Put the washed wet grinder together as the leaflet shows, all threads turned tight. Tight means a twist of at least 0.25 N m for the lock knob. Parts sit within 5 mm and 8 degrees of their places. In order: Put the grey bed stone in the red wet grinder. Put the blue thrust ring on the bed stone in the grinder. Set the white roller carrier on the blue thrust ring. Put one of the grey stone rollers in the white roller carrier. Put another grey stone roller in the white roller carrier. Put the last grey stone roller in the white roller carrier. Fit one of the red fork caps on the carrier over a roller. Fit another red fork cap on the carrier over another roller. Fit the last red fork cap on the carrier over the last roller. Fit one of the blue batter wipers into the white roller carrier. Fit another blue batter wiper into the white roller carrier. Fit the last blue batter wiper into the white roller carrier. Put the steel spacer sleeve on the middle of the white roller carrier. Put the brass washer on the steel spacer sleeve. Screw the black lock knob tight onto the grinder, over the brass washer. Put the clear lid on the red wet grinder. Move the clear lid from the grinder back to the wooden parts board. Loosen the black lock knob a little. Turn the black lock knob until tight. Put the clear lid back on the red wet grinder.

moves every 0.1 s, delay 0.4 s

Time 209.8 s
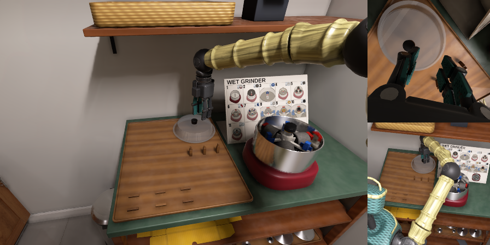C534 R517607425500600499561499421047e586515330 E508534

hold
hold
hold
hold
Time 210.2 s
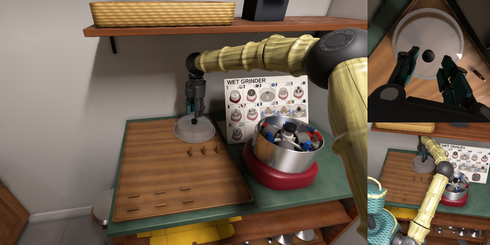C534 R511611435500600499562499422047e576524337 E508534

hold
R501500500
hold
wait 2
R499508499
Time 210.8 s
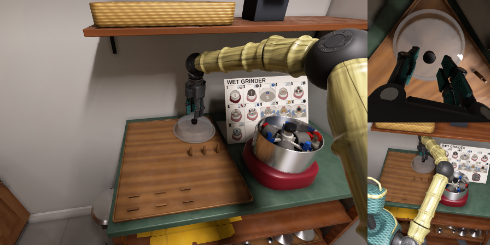C534 R511612435500600500562500422047e575524337 E508534

R499516498
R499520499e502510504
R500518499
R500514499
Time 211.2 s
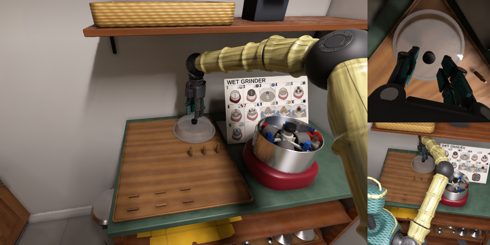C534 R511612435500600500562500422047e575524337 E508534

R500509500
R499504500
hold
hold
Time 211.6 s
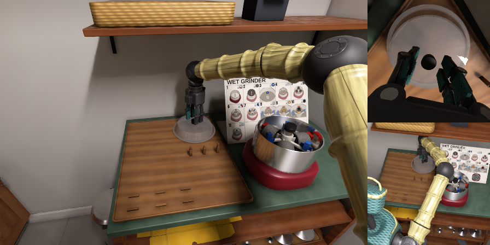C534 R511620435500600500562500422047e576528339 E508534

hold
R500500500
R500500500500500500460
R500500500500500500460
R500500500500500500460
R500500500500500500468
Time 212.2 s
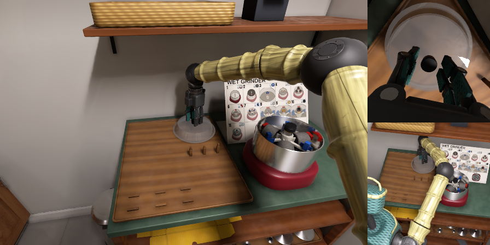C534 R511622435500600500562500422047e576529339 E508534

hold
hold
hold
hold
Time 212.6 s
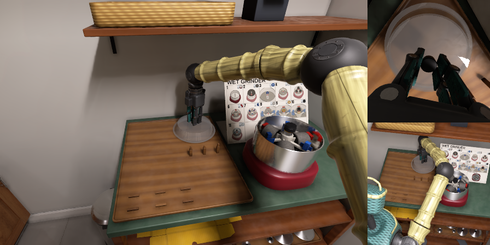C534 R511622435500600500562500422028e576529339 E508534

R500488500
R500475500
R499465499e501487494
R499464497e503487494
R502473489
R504482478
R507484463
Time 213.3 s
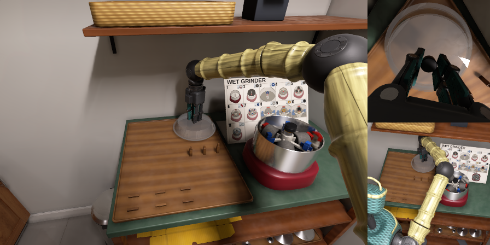C534 R511619435500600500562500422028e575526338 E508534

R509482450e530469473
R511481442e535469469
R512482440e534469466
R513482440e532470465
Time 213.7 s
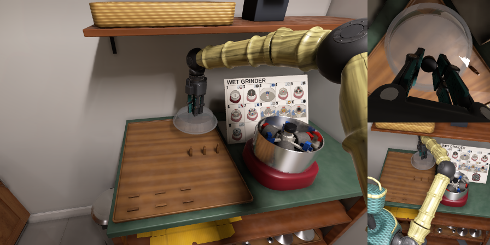C534 R512606430500600501562500422028e579519334 E508534

R514482439e532473463
R516481440e532476461
R519481441e532479460
R521480442e533481458
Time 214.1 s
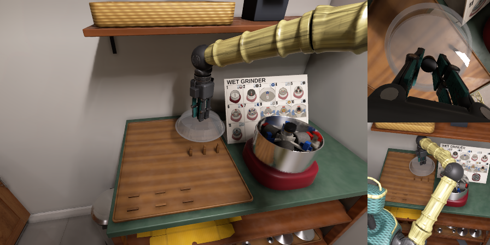C534 R516598406500600502562501422028e593504320 E508534

R522480442e534484456
R526479444e535489454
R530478447e537493452
R536478452e540498451
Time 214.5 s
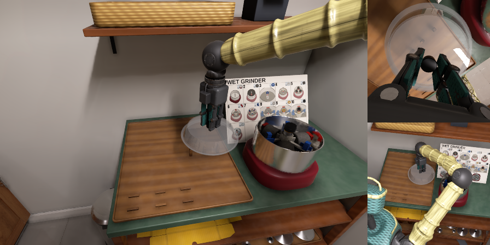C534 R522591383500600502562501422028e607493302 E508534

R541477459e541504450
R548477471e541511453
R554478486e539517460
R556481506e532519473
